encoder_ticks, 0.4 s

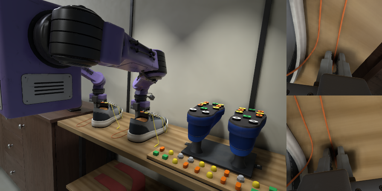R joints 83 1 72 51 -59 -85 -108, 581 5 812, 0 0 -100, -6 100 0, 15. L joints 100 49 52 91 -64 -70 -100, 525 295 812, 0 0 -100, -38 92 0, 13. Torso joints 753. Base. Camera -131 -578 1124, 77 61 -17, 63 -78 5
2991,2055,2870,2627,1372,1076,818,15,3185,2607,2642,3085,1322,1247,911,13,753,0,0,2048

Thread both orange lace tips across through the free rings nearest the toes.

2990,2054,2870,2625,1373,1075,812,0,3185,2606,2642,3083,1323,1246,910,0,753,0,0,2048
